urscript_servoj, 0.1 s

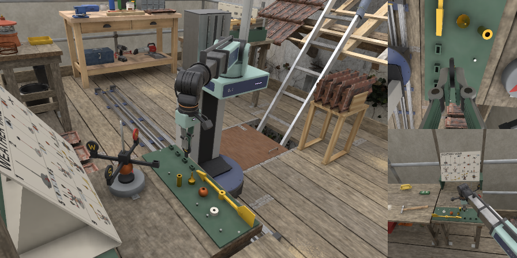R joints 53 94 100 100 0 -94 -63, 441 -529 897, 0 0 -100, 16 -99 0, 5. Torso joints 591. Base. Camera 1090 -981 1424, -69 51 -51, 57 82 5
servoj([0.9327, 1.6367, 0.100, 0.100, -0.0020, -1.6386, -1.0913])
rq_move(242)
set_torso([0.591])
set_base([0.000, 0.000, 0.0000])

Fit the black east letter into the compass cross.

servoj([0.9756, 1.6888, 0.129, 0.129, -0.0027, -1.6898, -1.4224])
rq_move(255)
